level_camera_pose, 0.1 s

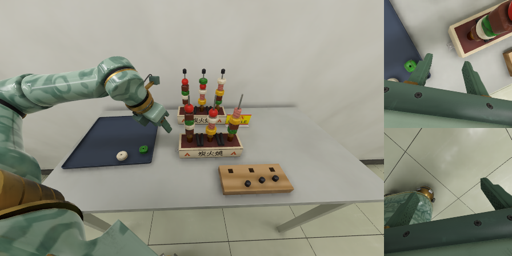R 505 680 -76, 0 100 0, 87 0 -50, 110. L -108 301 346, 22 92 32, 82 0 -57, 54. Base. Head 30 42. Camera 1277, 0 67 74, 100 0 0
R626670231500600500587500450110 L473575337522592532582500443054 B500500500 E500500

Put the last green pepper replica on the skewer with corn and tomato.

L468579338527592528572500430054
